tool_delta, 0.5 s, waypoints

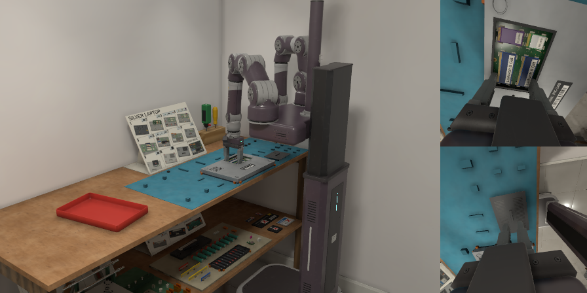R 303 698 2336, 0 100 -1, 82 -1 -57, 18. L 63 755 2200, 0 100 1, 79 1 -62, 70. Base. Camera 785, 0 30 95, 100 0 0

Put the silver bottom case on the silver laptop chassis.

R500499500500500500500 L500500500500500500490 B500500500
